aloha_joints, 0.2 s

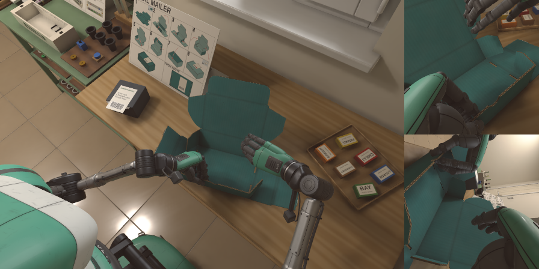R joints 49 29 -22 85 91 -75 -102, 604 -102 123, 55 41 -73, -38 90 21, 96, tips 15 -10 123, 21 104 125, 4 105 125, -13 105 122, -28 103 103. L joints 22 22 -35 128 15 -80 57, 451 4 56, 2 -44 -90, -100 -3 -1, 0, tips 16 -33 124, 21 -47 125, 5 -43 122, -12 -44 120, -28 -49 109. Torso joints 204. Base. Camera 257 -258 870, 33 39 -86, 66 -75 -9
[0.389, 0.378, -0.611, 2.226, 0.254, -1.392, 0.998, 0.00, 0.016, -0.033, 0.124, 0.021, -0.047, 0.125, 0.005, -0.043, 0.122, -0.012, -0.044, 0.120, -0.028, -0.049, 0.109, 0.852, 0.499, -0.388, 1.478, 1.582, -1.305, -1.780, 1.00, 0.015, -0.010, 0.123, 0.021, 0.104, 0.125, 0.004, 0.105, 0.125, -0.013, 0.105, 0.122, -0.028, 0.103, 0.103, 0.204, 0.000, 0.000, 0.000]

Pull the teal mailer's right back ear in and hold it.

[0.388, 0.379, -0.612, 2.221, 0.258, -1.386, 0.994, 0.00, 0.011, -0.060, 0.113, 0.018, -0.026, 0.114, 0.005, -0.041, 0.121, -0.012, -0.043, 0.120, -0.028, -0.049, 0.109, 0.842, 0.487, -0.393, 1.456, 1.573, -1.289, -1.802, 0.93, 0.015, -0.004, 0.124, 0.021, 0.099, 0.125, 0.004, 0.100, 0.125, -0.013, 0.101, 0.122, -0.028, 0.102, 0.104, 0.204, 0.000, 0.000, 0.000]
